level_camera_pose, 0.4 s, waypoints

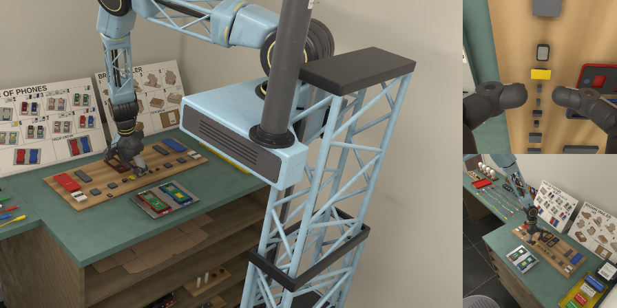R -235 975 1539, 13 98 16, -73 -2 69, 25, tips 0 -25 158, 30 119 162, 0 23 160, -30 124 157. Camera 1022, 7 49 87, 99 -13 0
R441744635513598516427498569025t500500500i500500500m500500500r500500500

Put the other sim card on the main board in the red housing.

R441748635513598517428498570025i500506494
